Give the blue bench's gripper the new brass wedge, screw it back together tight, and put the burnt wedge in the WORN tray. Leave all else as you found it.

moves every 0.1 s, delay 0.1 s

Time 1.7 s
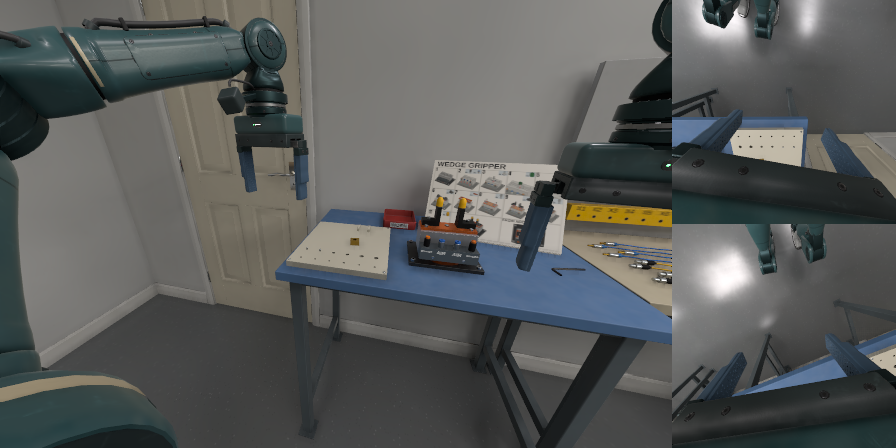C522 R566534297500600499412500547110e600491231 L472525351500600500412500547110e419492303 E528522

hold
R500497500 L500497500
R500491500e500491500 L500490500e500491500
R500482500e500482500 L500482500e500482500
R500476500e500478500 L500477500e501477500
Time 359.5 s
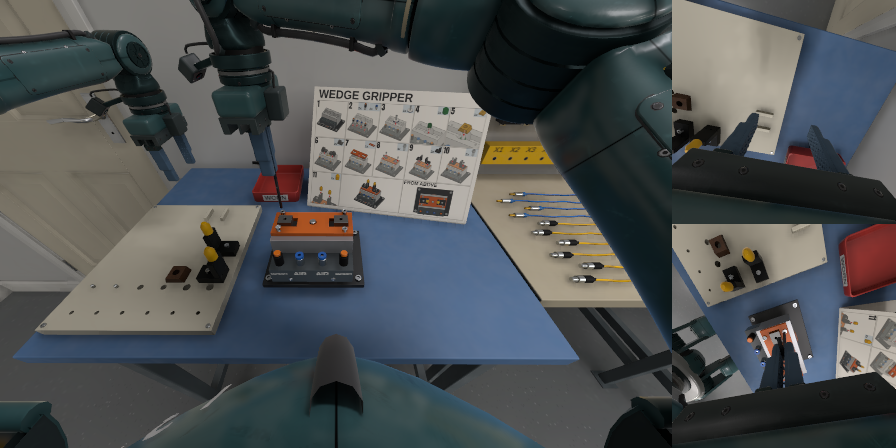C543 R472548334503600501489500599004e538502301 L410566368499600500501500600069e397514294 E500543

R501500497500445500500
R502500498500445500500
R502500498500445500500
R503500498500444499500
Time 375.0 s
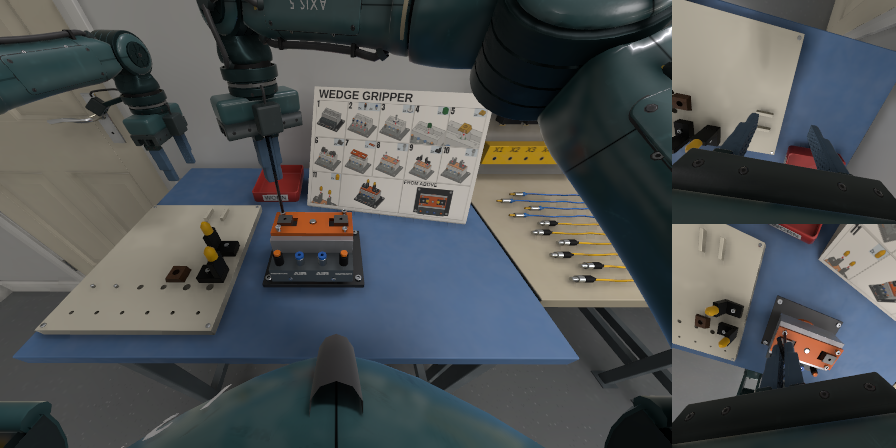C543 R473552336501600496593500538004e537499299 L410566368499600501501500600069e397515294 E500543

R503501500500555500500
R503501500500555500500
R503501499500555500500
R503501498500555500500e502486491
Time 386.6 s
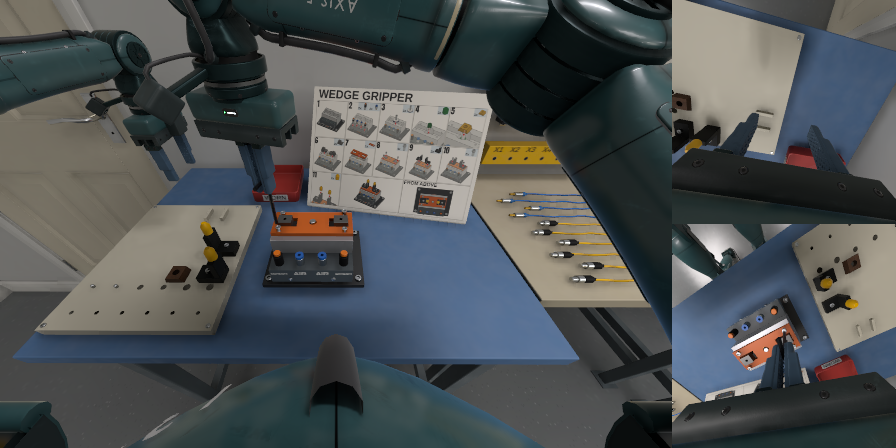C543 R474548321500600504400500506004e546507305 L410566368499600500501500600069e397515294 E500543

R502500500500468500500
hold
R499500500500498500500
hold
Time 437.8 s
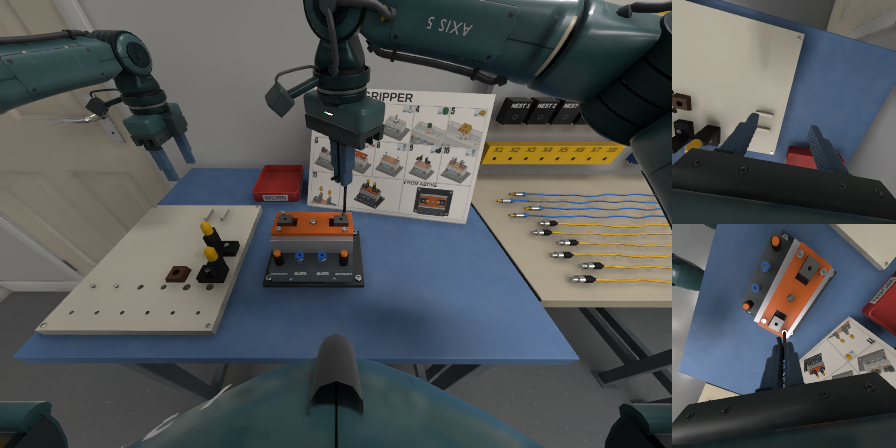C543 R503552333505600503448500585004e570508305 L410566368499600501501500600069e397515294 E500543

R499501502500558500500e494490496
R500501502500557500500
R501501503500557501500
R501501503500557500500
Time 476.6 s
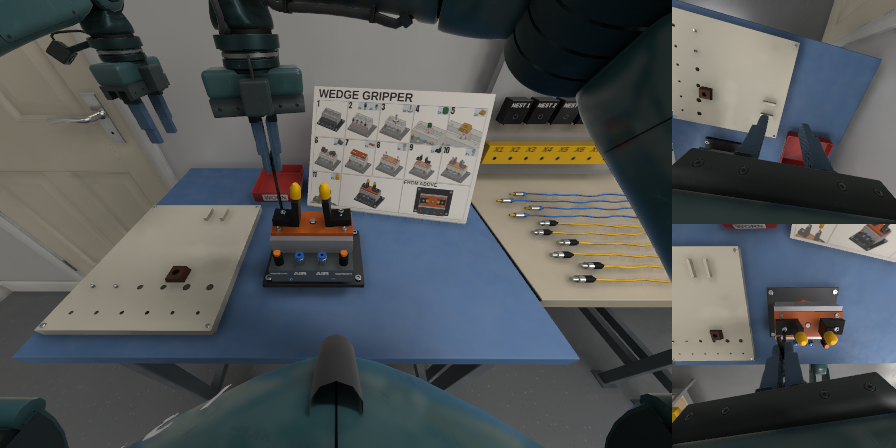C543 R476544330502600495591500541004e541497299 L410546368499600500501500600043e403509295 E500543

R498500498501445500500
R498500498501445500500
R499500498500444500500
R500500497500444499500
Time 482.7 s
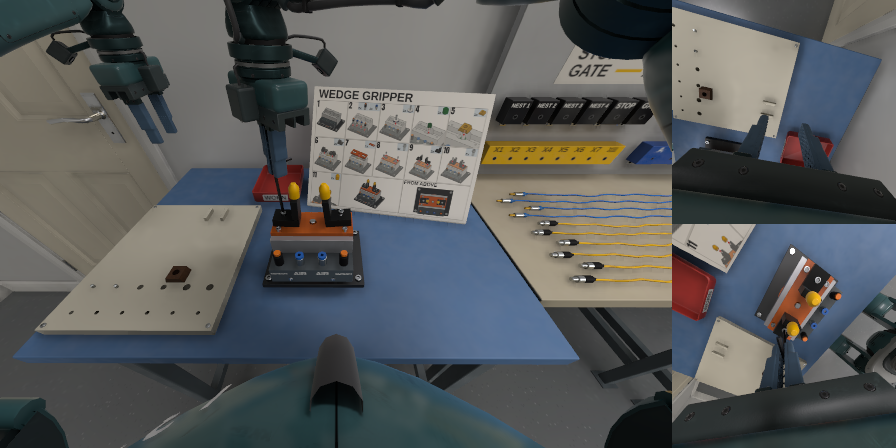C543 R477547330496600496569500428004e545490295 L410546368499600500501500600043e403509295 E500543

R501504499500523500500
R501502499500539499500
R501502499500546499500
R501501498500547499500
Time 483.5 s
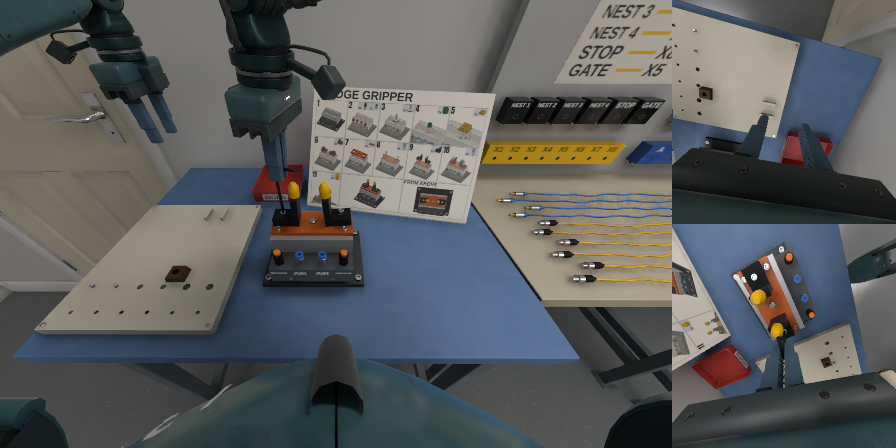C543 R478546329495600501482501402004e543482287 L410546368499600500501500600043e403509296 E500543

R500491503500448500500
R500496502500445500500
R499499502500445500500
R498500502500445500500
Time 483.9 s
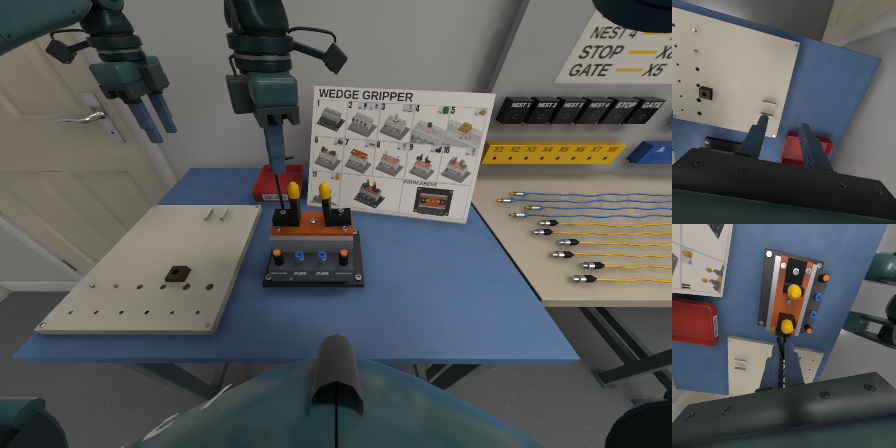C543 R477544330495600497558500419004e545489293 L410546368499600500501500600043e403509295 E500543

R498501502500445500500
R498501501501444500500
R497500500501444500500
R497500500500445499500e492508504
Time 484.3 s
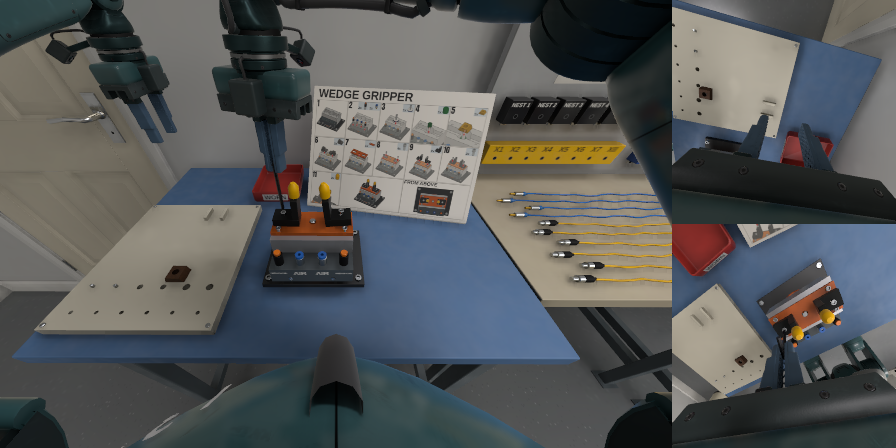C543 R476544330499600495599500489004e543495298 L410546368499600500501500600043e403509295 E500543

R498500500500445499500
R498500499500445500500
R498500498500445500500
R498500498500444500500
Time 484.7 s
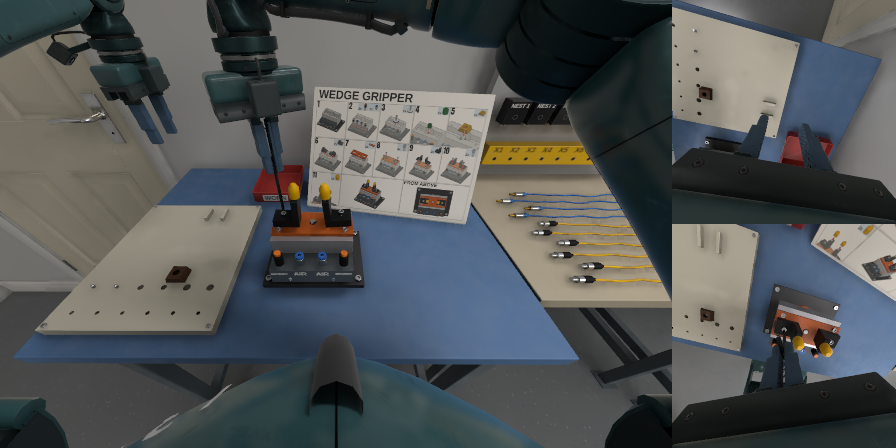C543 R475544330504600495575500566004e540499299 L410547368499600500501500600043e403509295 E500543

R498500498500444500500
R499501497500445500500
R500501497500445500500
R500500498500445500500
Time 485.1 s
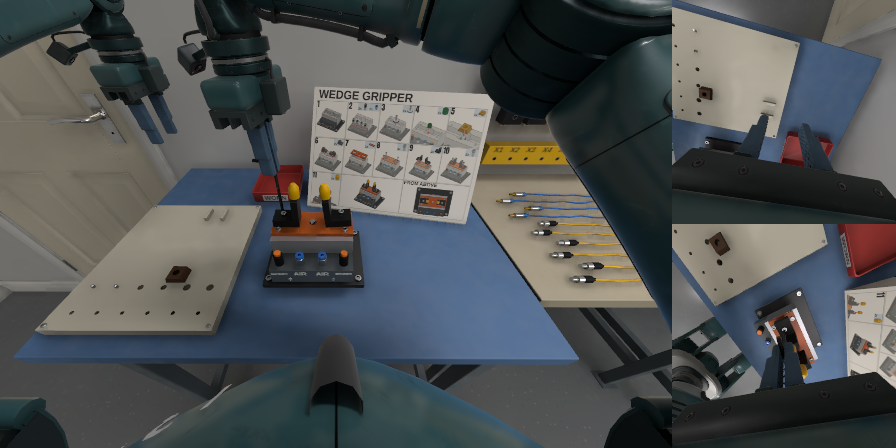C543 R475544329506600500502500600004e541501301 L410546368499600500501500600043e403509295 E500543

R501500498500445500500e505503502
R501499498500445500500
R502499498500444500500
R502500498500444500500
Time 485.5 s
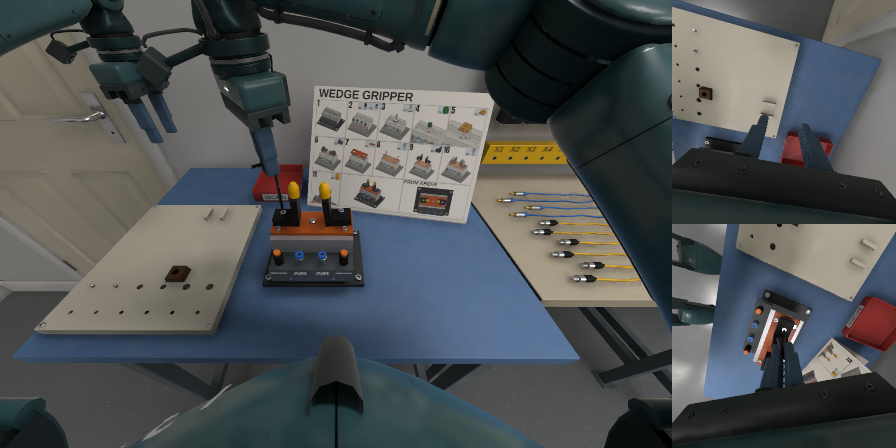C543 R475544328504600504427500568004e543503303 L410546368499600500501500600043e403509295 E500543

R502501499500445500500
R502500500500445500500
R502500500500445499500
R503500500500448499500
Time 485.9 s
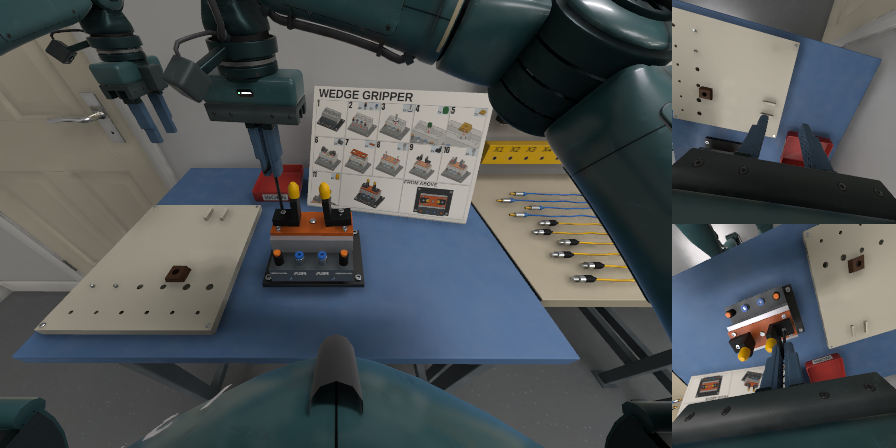C543 R476544327500600505400500492004e547507305 L410546368499600500501500600043e403509295 E500543

R502500500500467500500
hold
hold
R499500500500500500500
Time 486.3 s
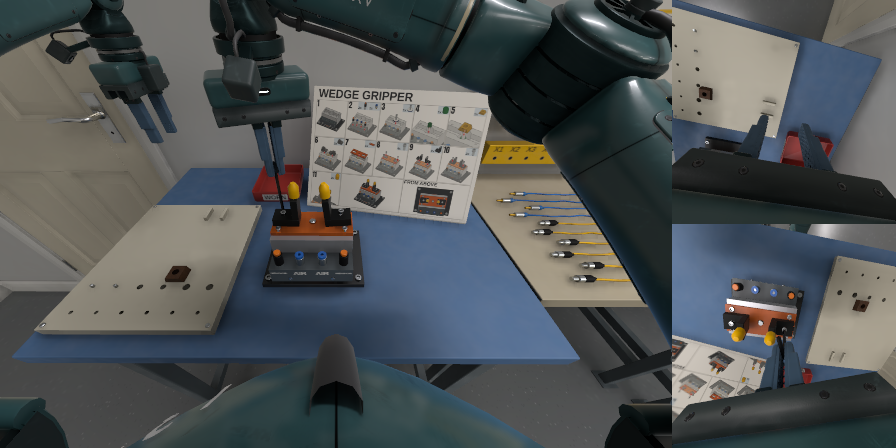C543 R477544327498600505407500464004e548508306 L410546368499600500501500600043e403509295 E500543

hold
R500501500500499500500
R500504500501496500500
R500507500501494500500
R500508500500498500500
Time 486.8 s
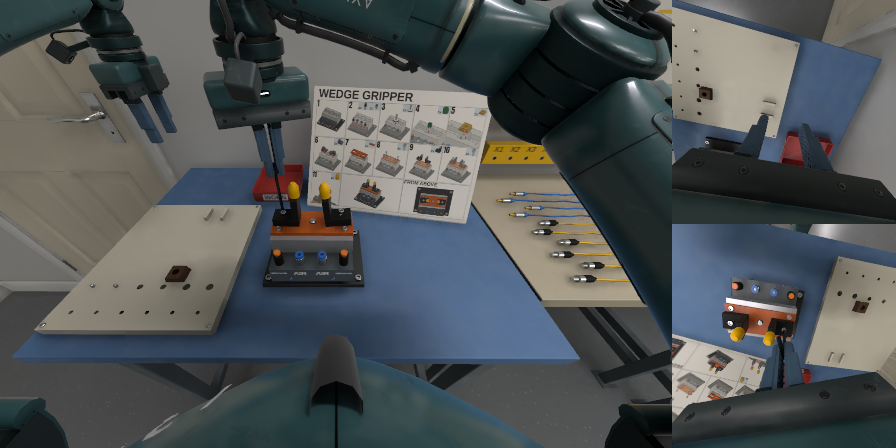C543 R477545327498600506408500460004e548509306 L410546368499600500501500600043e403509295 E500543

R500507500500506500500
R499504499500526500500e498494498
R498502500500545500500e496490495
R498502500499554500500
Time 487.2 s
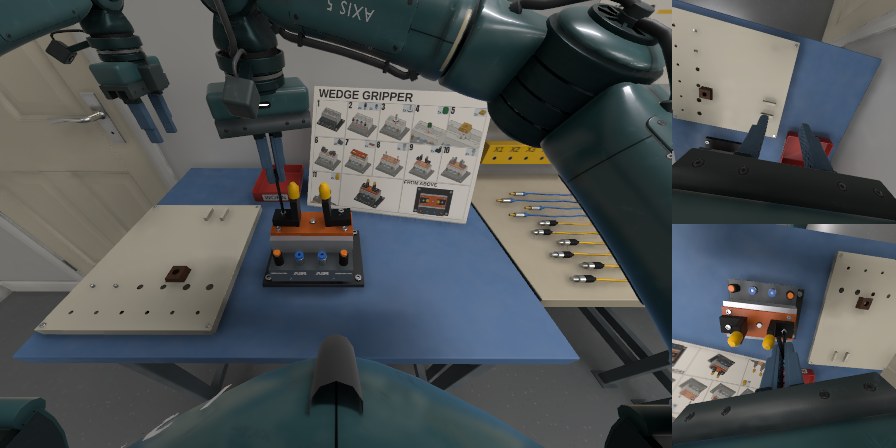C543 R476547327499600507401500484004e547507305 L410546368499600500501500600043e403509295 E500543

R498502500499556500500
R498502501500556500500
R498502501500556500500
R498502502500556500500
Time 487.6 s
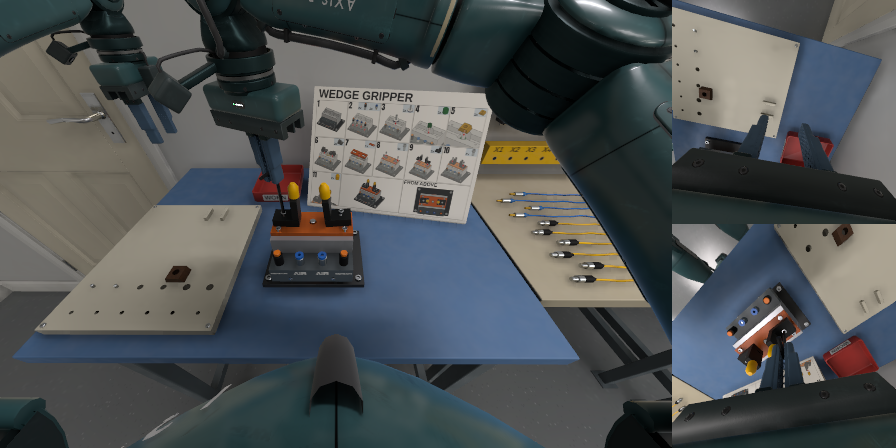C543 R475547328504600505422500562004e543505303 L410546368499600500501500600043e403509295 E500543

R498502502500557500500
R499502502500557500500
R500502502500556501500
R500501503500556501500e498493496
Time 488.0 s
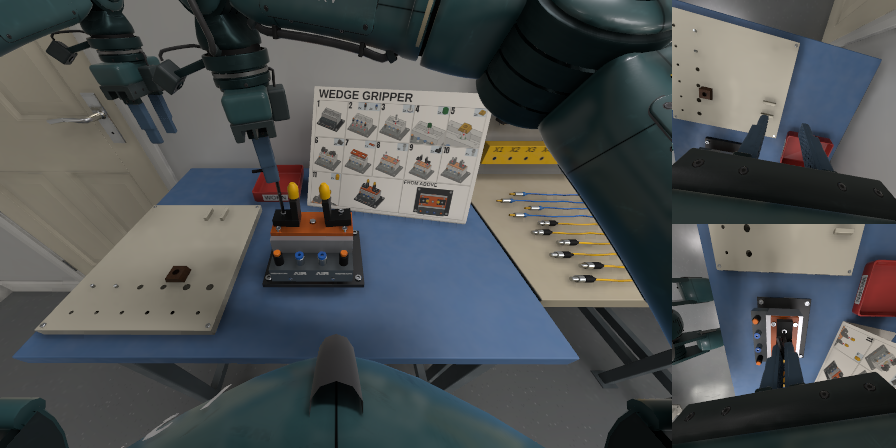C543 R475547329506600500495500600004e541503302 L410546368499600500501500600043e403509295 E500543

R500501503500556500500
R501501502500556500500
R501501502500556500500
R502501502500556501500
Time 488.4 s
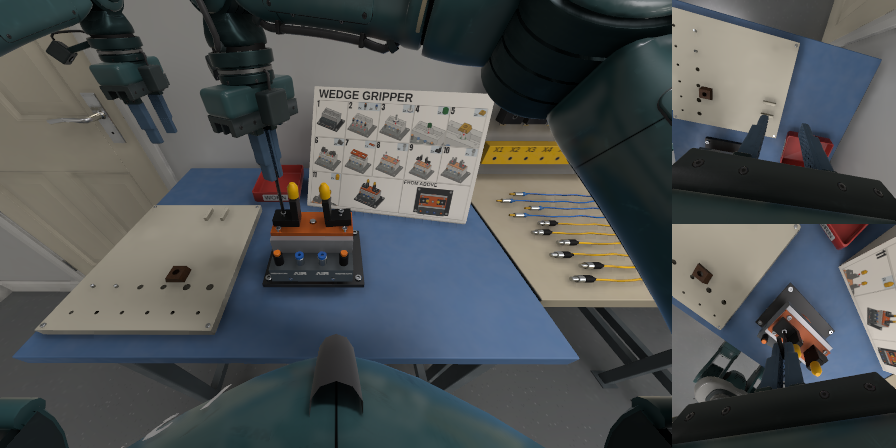C543 R475547330504600496571500570004e541500300 L410546368499600500501500600043e403509295 E500543

R502501501500556500500
R502501501500556500500
R502501500500556500500e506487493
R502501500500556500500
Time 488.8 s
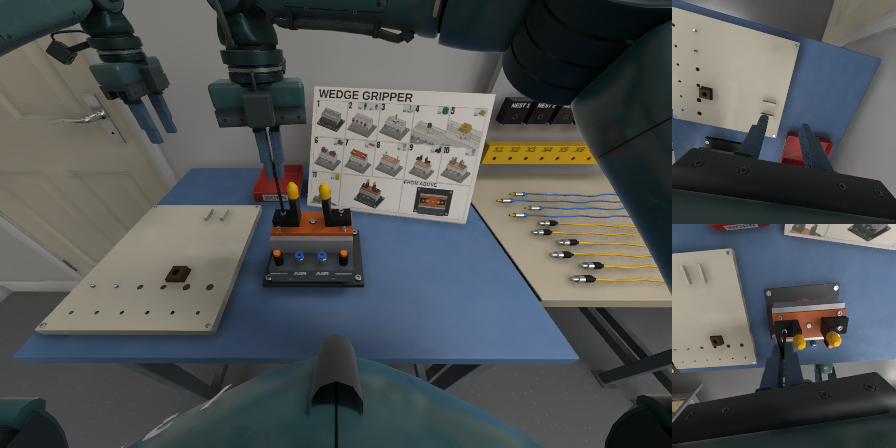C543 R476547330499600494600500494004e544496299 L410546368499600500501500600043e403509295 E500543

R502501499500557500500
R502501499500557500500
R502501498500557500500
R501501498500557501500
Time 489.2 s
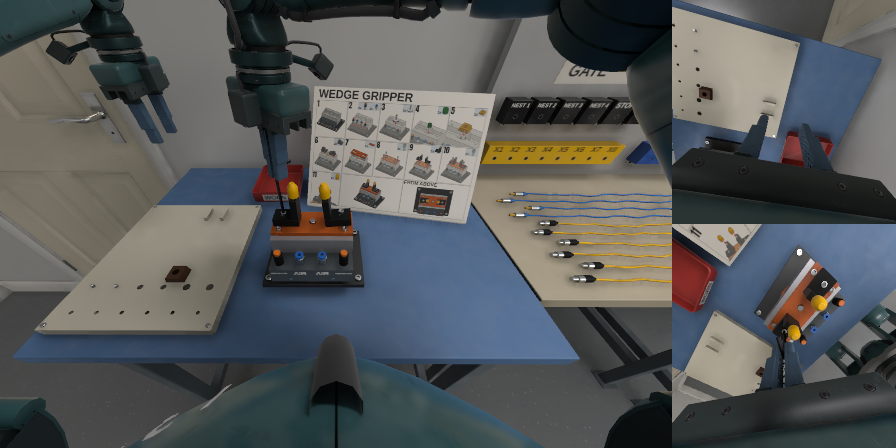C543 R477547330495600497562500422004e546490295 L410546368499600500501500600043e403509295 E500543

R501501498500553501500
R500501499500534500500e497489489
R500501500500513500500
R500501500
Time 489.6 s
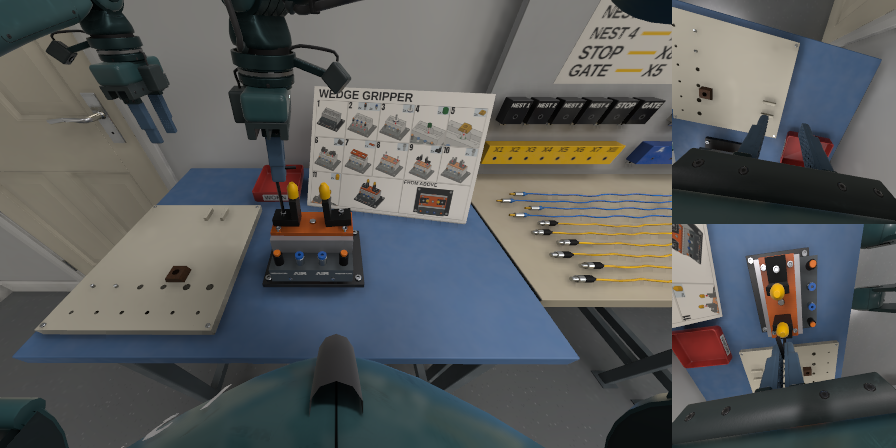C543 R478547329494600500507500400004e545485291 L410546368499600500501500600043e403509295 E500543

hold
hold
R500501500500496500500
R500499501500492500500
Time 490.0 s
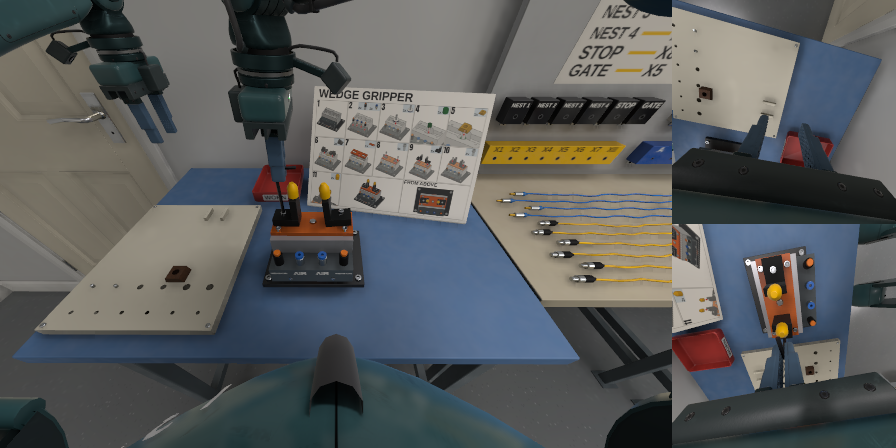C543 R478547329494600500509500400004e545486291 L410546368499600500501500600043e403509295 E500543

R500495501500493500500
R501490501500493500500
R501490498501475500500
R500494495501454500500
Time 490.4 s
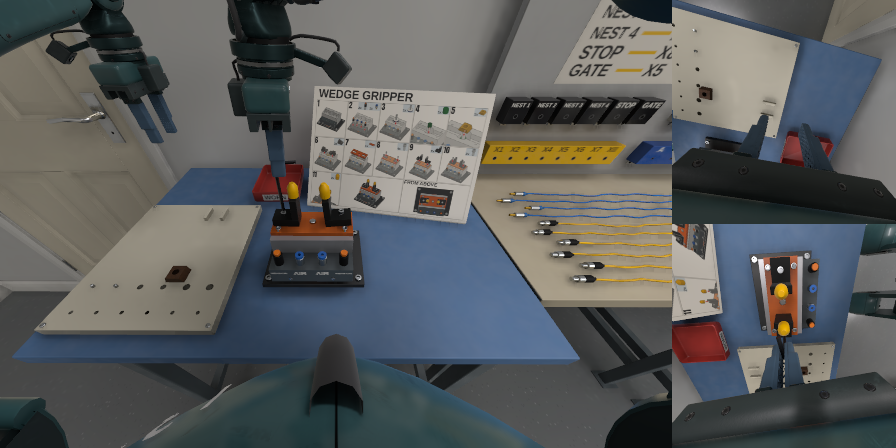C543 R478544329494600499529501404004e546486292 L410546368499600500501500600043e403509296 E500543

R501496493500445499500
R503496490500444499500
R506495487500443500500
R510495486500443500500
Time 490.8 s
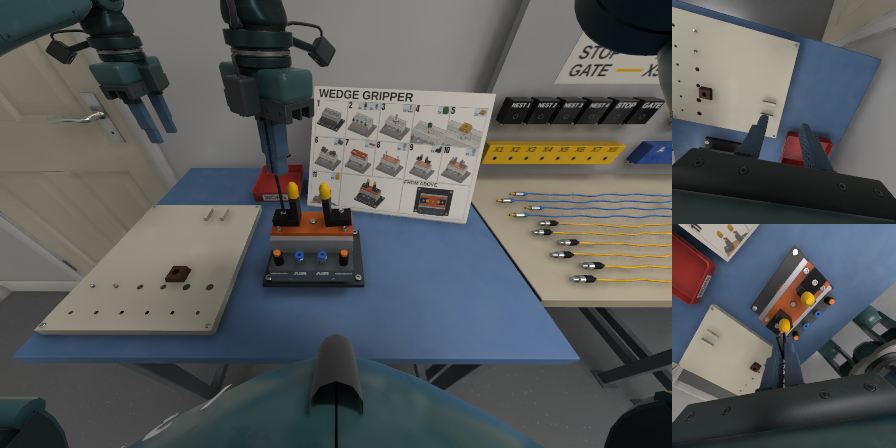C543 R479542325497600495591501458004e549491296 L410546368499600500501500600043e403509295 E500543

R515495488500443500500e514504505
R518495490500443499500e515504504
R520496493500443499500e516506505
R520497496500443500500
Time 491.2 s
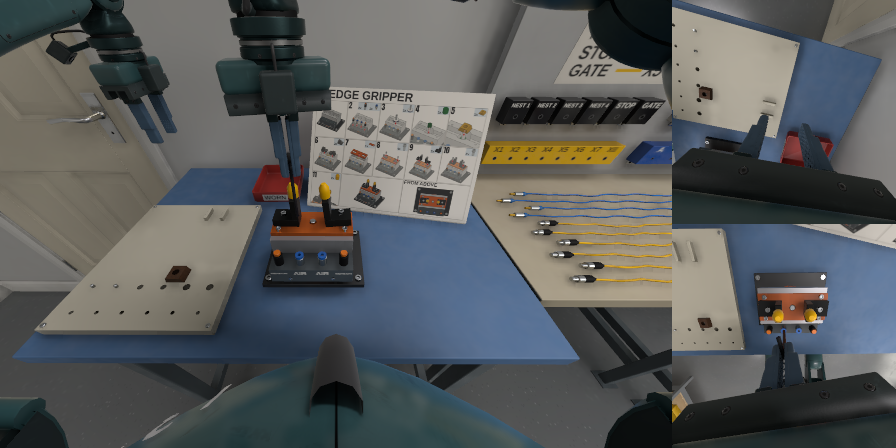C543 R486540320502600495591500542004e555493298 L410546368499600500501500600043e403509295 E500543

R519499498500443500500
R518499500500443499500
R517500503500443499500
R516501505500443499500e514508504
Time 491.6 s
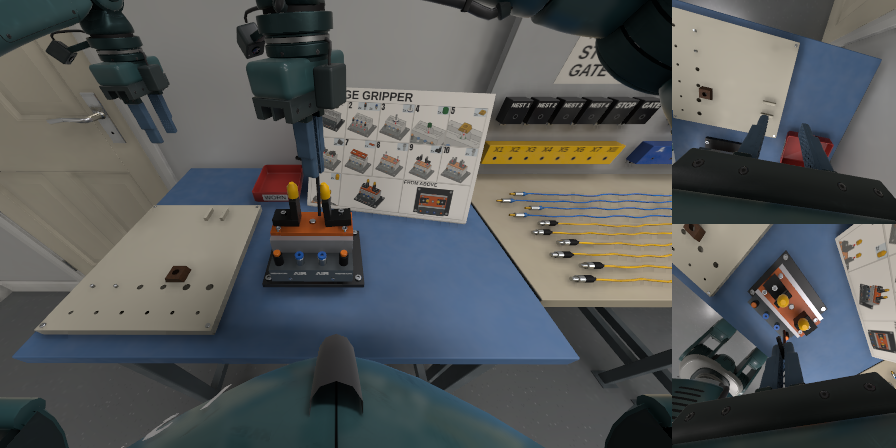C543 R494540320506600498528500596004e562498301 L410546368499600500501500600043e403509295 E500543

R514501506500443499500e513501499
R512501506500442500500e512503500
R510501507500443500500e512505501
R509502509500443499500e510503501
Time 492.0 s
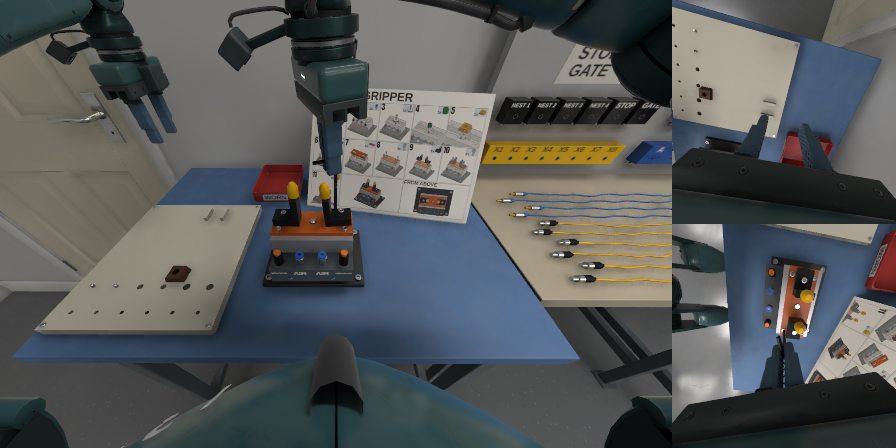C543 R500540323505600503445500584004e568500301 L410546368499600500501500600043e403509295 E500543

R507502509500443499500e509506502
R505502508500443499500e508512505
R504502508500443500500e507513505
R503501507500442500500e508505501
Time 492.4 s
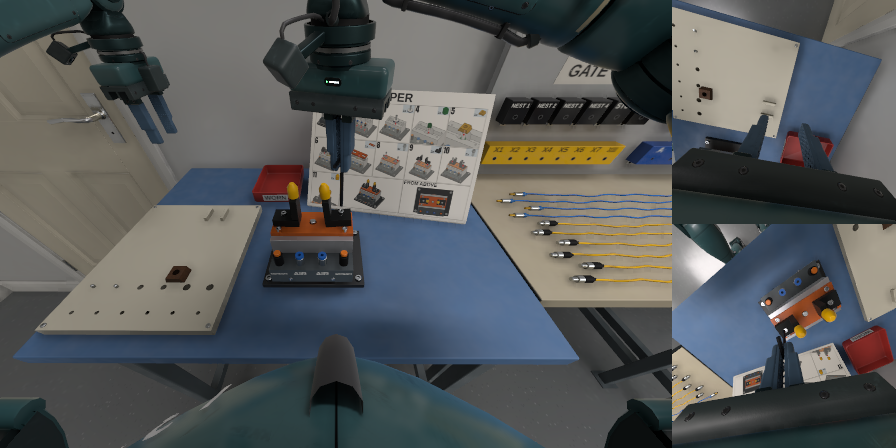C543 R502541327501600506401500513004e572504303 L410546368499600500501500600043e403509295 E500543

R502502504500442499500e507504500
R502503501500447499500e506509503
R501503501500467500500
R501501501500488500500
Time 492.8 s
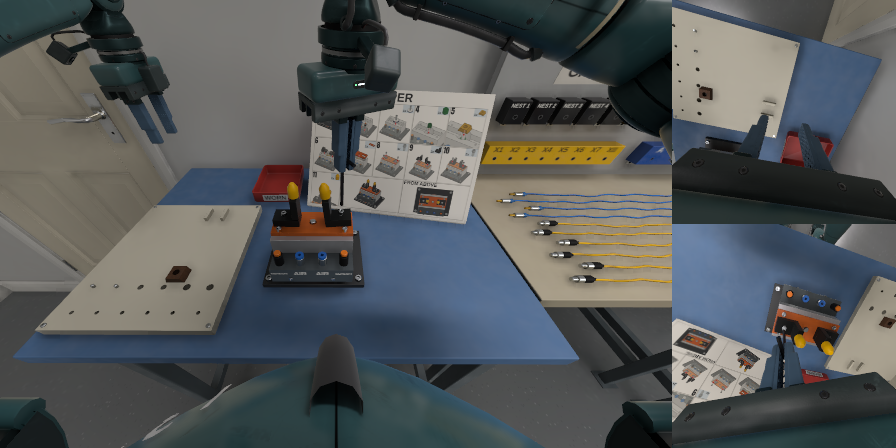C543 R503543328497600505416500445004e574507304 L410546368499600500501500600043e403509295 E500543

hold
hold
R500502499500487500500
R500505499500473501500
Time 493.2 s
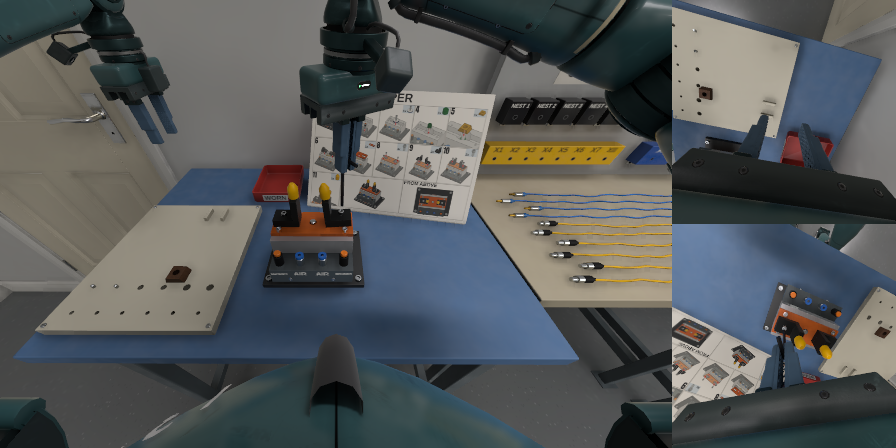C543 R503543328497600505422500437004e574508304 L410546368499600500501500600043e403509295 E500543

R501505500500468501500
R501504501500470500500
R500504501500479499500
R500504501500489500500
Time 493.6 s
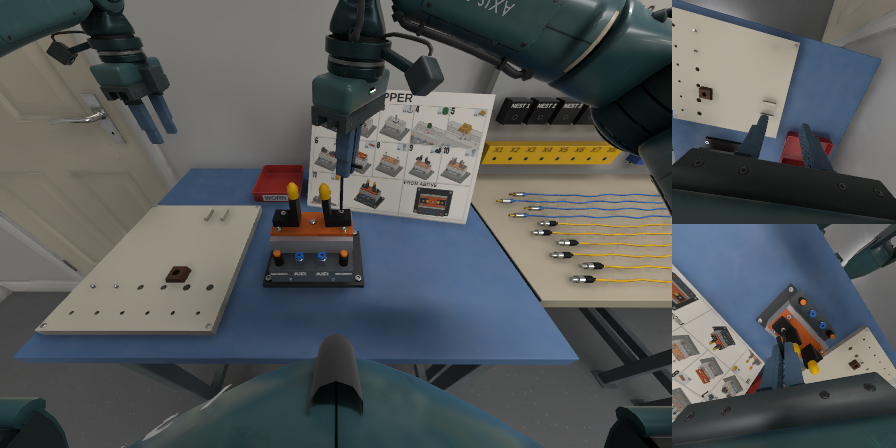C543 R504545328495600503454500411004e575512305 L410546368499600500501500600043e403509295 E500543

hold
hold
hold
R500503500500502500500
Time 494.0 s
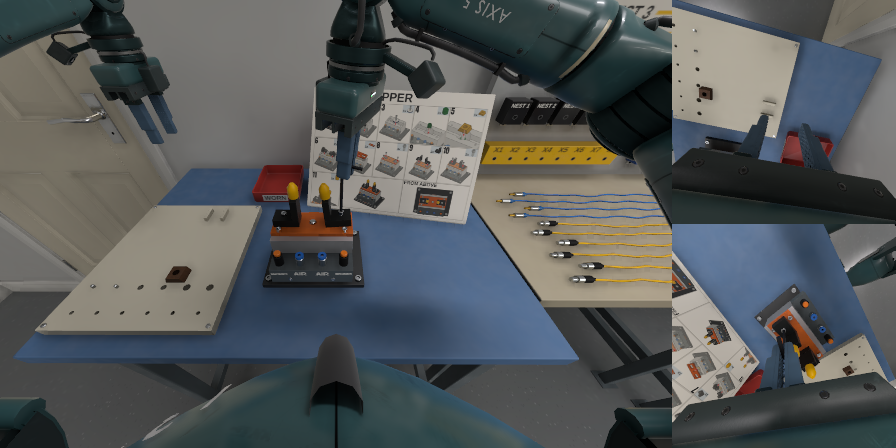C543 R504545328494600503457500410004e575513306 L410546368499600500501500600043e403509295 E500543

R500506499500507500500
R499505498500526500500e500493497
R498502498499545500500e498487495
R498501498499554500500
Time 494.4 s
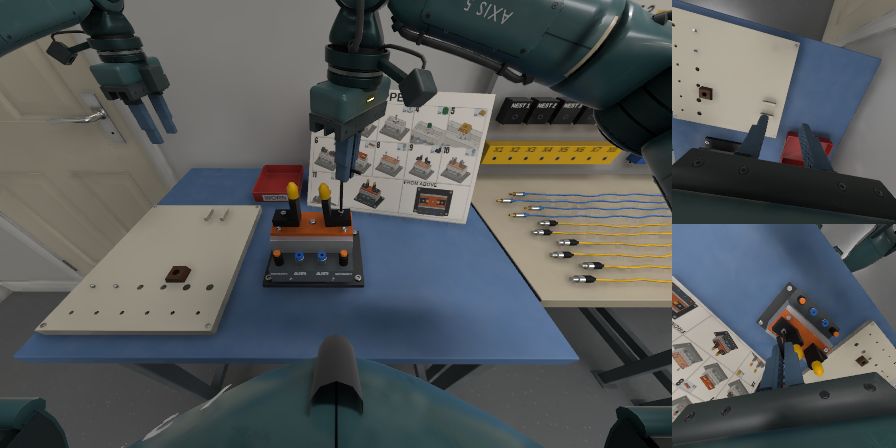C543 R503546328495600505427500431004e576510304 L410546368499600500501500600043e403509296 E500543

R498501499499556500500
R498501499499556500500
R497501499499556500500
R497501500500556500500e492486495
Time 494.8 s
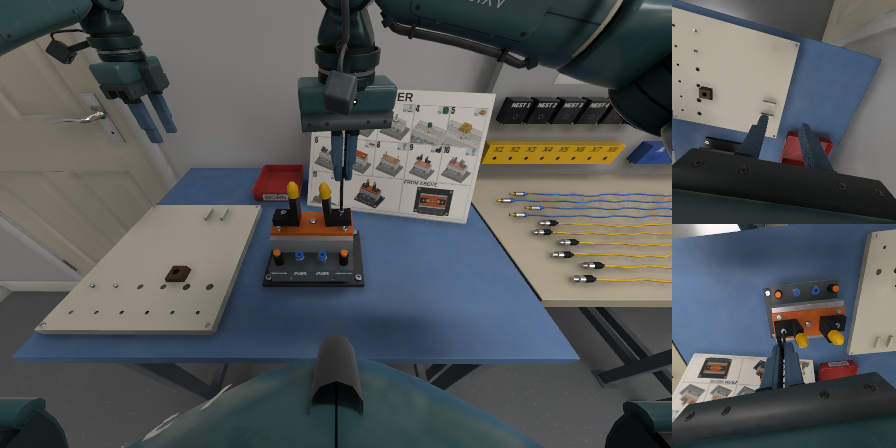C543 R502546327501600506400500508004e573505303 L410546368499600500501500600043e403509295 E500543

R498501500500556501500
R498501501500556501500
R498501501499556501500
R498501502499555500500e492489495
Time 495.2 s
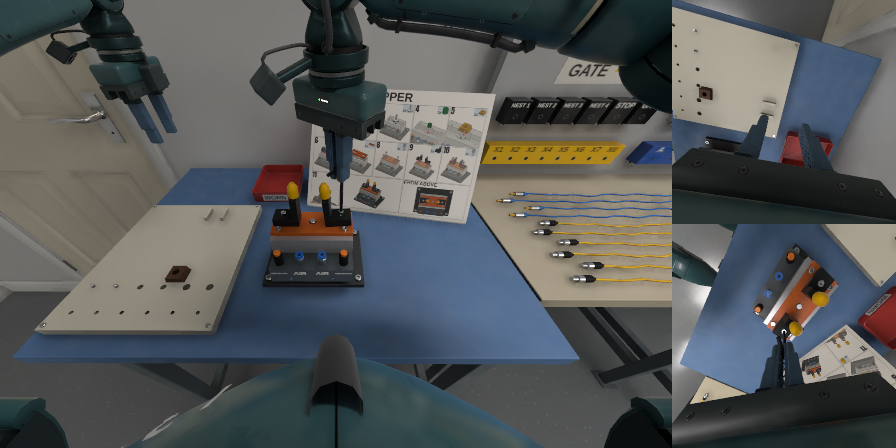C543 R502546328505600504440500580004e569500301 L410546368499600500501500600043e403509295 E500543

R499501502500555500500
R499501502500556500500
R500501502500556501500
R501501502500556501500e497490493
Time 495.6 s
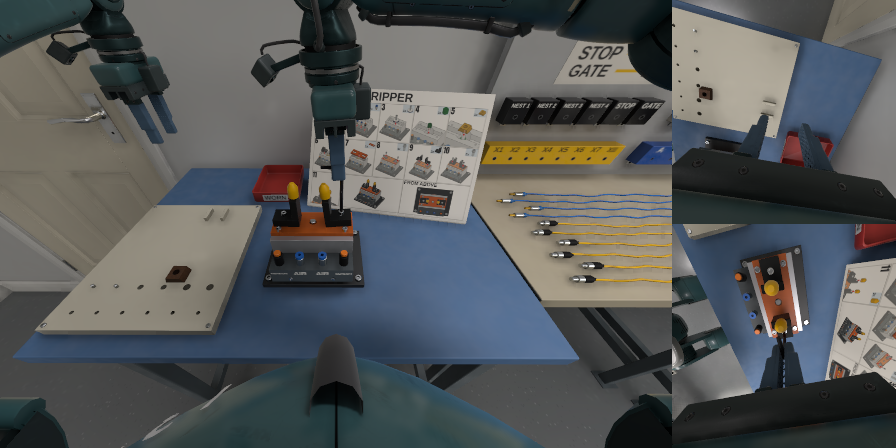C543 R501546329506600499519500598004e566496299 L410546368499600500501500600043e403509295 E500543

R501501502500556500500
R501501502500556500500
R502501502500555500500
R502501502500555500500e501488491
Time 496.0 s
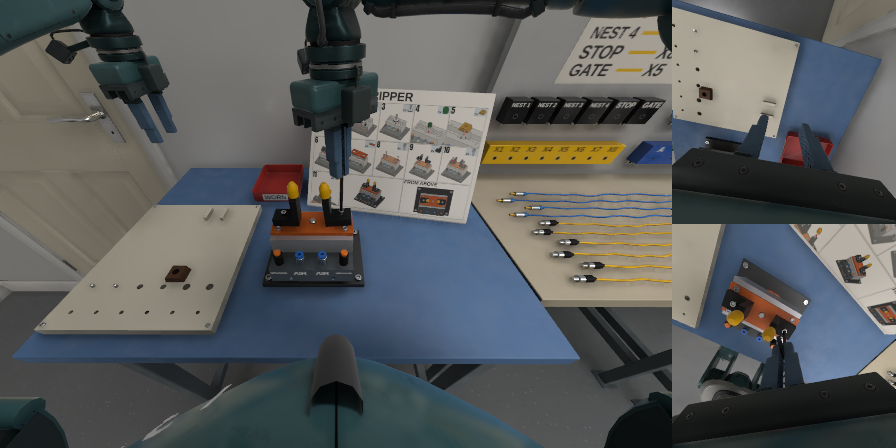C543 R502546330503600495586500551004e566491296 L410546368499600500501500600043e403509295 E500543

R503501501500556500500
R503501500500556500500
R503501500500556500500
R502501499499555500500e499485486
